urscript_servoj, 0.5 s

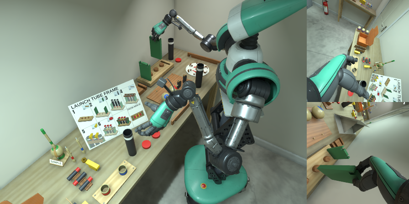R joints 23 49 24 79 -110 86 90, 494 -562 321, 48 -28 -83, 51 86 1, 13, tips 15 30 124, 24 58 125, 6 59 125, -10 42 56, -22 42 51. L joints 21 43 15 135 37 -111 120, 440 340 452, 72 -43 -54, -21 -88 42, 96, tips 15 12 123, 21 -106 124, 4 -106 125, -13 -107 122, -28 -104 102. Torso joints 437. Base. Camera 300 863 1057, 12 -71 -70, -99 -11 -6
servoj([0.3967, 0.8559, 0.4228, 1.3803, -1.9227, 1.5040, 1.5654]) # right
rq_move(219) # right
set_thumb([0.015, 0.030, 0.124]) # right
set_index([0.024, 0.058, 0.125]) # right
set_middle([0.006, 0.059, 0.125]) # right
set_ring([-0.010, 0.042, 0.056]) # right
set_little([-0.022, 0.042, 0.051]) # right
servoj([0.3634, 0.7540, 0.2593, 2.3627, 0.6442, -1.9361, 2.0876]) # left
rq_move(0) # left
set_thumb([0.015, 0.012, 0.123]) # left
set_index([0.021, -0.106, 0.124]) # left
set_middle([0.004, -0.106, 0.125]) # left
set_ring([-0.013, -0.107, 0.122]) # left
set_little([-0.028, -0.104, 0.102]) # left
set_torso([0.437])
set_base([0.000, 0.000, 0.0000])

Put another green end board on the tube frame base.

servoj([0.2841, 0.8857, 0.5634, 1.1140, -1.8642, 1.4738, 1.2514]) # right
rq_move(254) # right
set_thumb([0.017, 0.042, 0.121]) # right
set_index([0.022, 0.051, 0.123]) # right
set_middle([0.006, 0.053, 0.123]) # right
set_ring([-0.010, 0.043, 0.055]) # right
servoj([0.3598, 0.7533, 0.2610, 2.3629, 0.6427, -1.9342, 2.0868]) # left
set_base([0.000, 0.000, 0.0001])
